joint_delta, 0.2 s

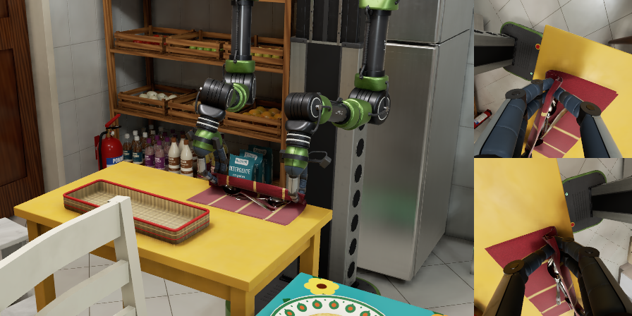R joints -23 0 107 -13 -84 -147, 444 -72 39, -23 7 -97, -95 18 24, 0, tips 0 -6 146, 12 6 148, -12 6 149. L joints -7 -5 112 -8 -82 -158, 436 176 40, -23 -9 -97, 94 25 -25, 0, tips 0 5 146, 12 -6 148, -12 -7 149. Torso joints 646. Base. Camera 1774 865 666, -79 -52 -33, -55 84 0

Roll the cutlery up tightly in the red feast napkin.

R527576404540414488500t500509496i500489495m500489495 L512580407512400499501t500490495i500510496m500511495
